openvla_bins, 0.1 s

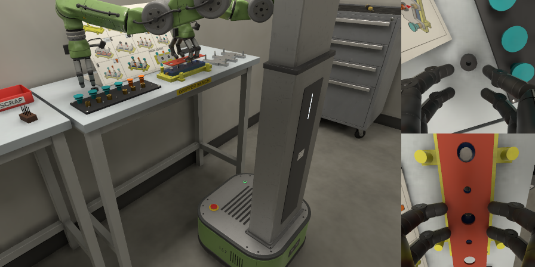R -67 -319 1209, 3 86 51, 72 33 -61, 47, tips 18 -32 133, 18 32 133, -18 32 133, -18 -31 133. L -417 -194 1035, 2 86 51, 37 47 -80, 37, tips 18 26 147, 18 -27 147, -18 -26 147, -18 27 147. Base. Camera 1258, -2 -86 -51

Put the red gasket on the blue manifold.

128 130 129 128 128 128 65 128 128 128 128 128 128 128 128 128 128 128 128 128 128 128 128 128 128 74 128 128 128 128 128 128 128 128 128 128 128 128 128 128 128
